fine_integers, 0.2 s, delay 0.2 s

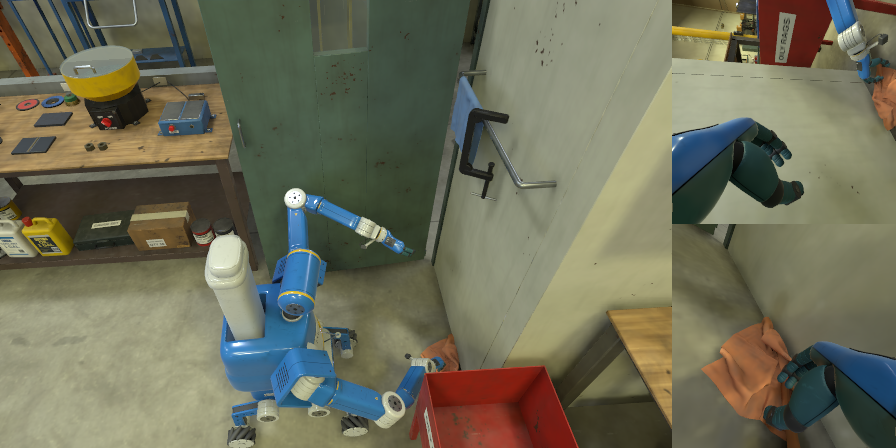R 629 -16 92, 0 0 -100, 90 44 -1, 38, tips 15 21 124, 21 74 125, 4 75 125. L 539 329 567, 65 29 -70, -55 82 -17, 34, tips 15 -23 124, 21 -71 125, 4 -72 126. Base. Camera 190 -811 1976, 3 69 -73, 100 -8 -4
62914,-1555,9235,-16542,-26682,85,3804,1549,2140,12397,2081,7368,12511,398,7520,12491,53868,32918,56746,-7666,22155,896,3381,1489,-2255,12421,2150,-7118,12539,380,-7154,12556,0,0,0

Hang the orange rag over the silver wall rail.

65588,-2649,4277,-16237,-26839,-35,3570,1552,2142,12393,2080,7192,12513,397,7199,12479,53869,32925,56726,-7660,22152,903,3402,1518,-2273,12421,2152,-7117,12542,402,-7185,12560,0,1,-1
